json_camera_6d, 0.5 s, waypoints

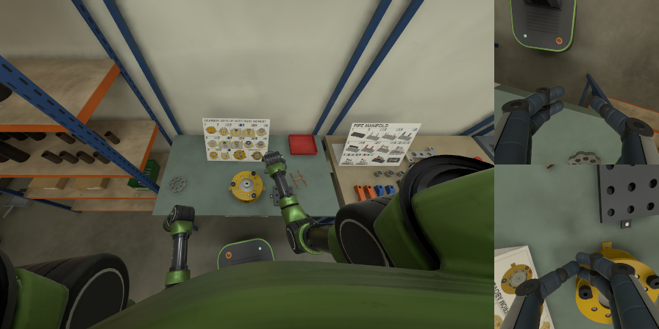R 125 31 1005, 0 50 86, -6 86 -50, 0, tips 0 -5 141, 12 7 145, -12 6 145. L -330 329 848, -1 50 86, -97 19 -12, 35, tips 0 27 146, 12 -25 147, -12 -25 147. Base. Head -11 60. Camera 1828, 0 -50 -87
{"right": {"position": [0.125, 0.031, 1.005], "rotation": [0.998, 0.051, -0.024, -0.056, 0.862, -0.504], "gripper": 0.000, "thumb": [0.000, -0.005, 0.141], "index": [0.012, 0.007, 0.145], "middle": [-0.012, 0.006, 0.145]}, "left": {"position": [-0.330, 0.329, 0.848], "rotation": [0.225, 0.843, -0.488, -0.974, 0.190, -0.121], "gripper": 0.035, "thumb": [0.000, 0.027, 0.146], "index": [0.012, -0.025, 0.147], "middle": [-0.012, -0.025, 0.147]}, "base": [0.000, 0.000, 0.000], "head": [-0.186, 1.050]}

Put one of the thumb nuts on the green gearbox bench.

{"right": {"position": [0.135, 0.032, 1.005], "rotation": [0.998, 0.061, -0.036, -0.071, 0.861, -0.504], "gripper": 0.000, "thumb": [0.000, 0.005, 0.139], "index": [0.012, -0.004, 0.142], "middle": [-0.012, -0.006, 0.142]}, "left": {"position": [-0.321, 0.325, 0.849], "rotation": [0.177, 0.851, -0.494, -0.984, 0.154, -0.087], "gripper": 0.034, "thumb": [0.000, 0.027, 0.146], "index": [0.012, -0.026, 0.147], "middle": [-0.012, -0.026, 0.147]}, "base": [0.000, 0.000, 0.001], "head": [-0.186, 1.050]}
